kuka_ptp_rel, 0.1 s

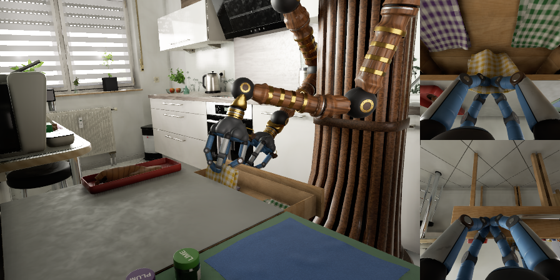R joints -7 -51 1 116 -16 -16 -24, 343 -241 705, 76 0 -64, 46 71 54, 4, tips 0 -12 178, 13 0 178, 0 11 178, -13 0 178. L joints -71 12 36 96 -21 -84 -13, 611 -97 793, 42 -1 -91, -64 71 -30, 8, tips 0 15 175, 12 2 174, -2 -12 174, -12 0 174. Torso joints 434. Base. Camera 1173 630 1100, -58 -79 -22, -80 60 -5

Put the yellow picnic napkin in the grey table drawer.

R: GRIP(0.0)
L: PTP_REL {A1 -0.20, A2 -0.31, A3 -0.13, A4 0.03, A5 0.14, A6 -0.18, A7 0.35}
L: GRIP(0.0)
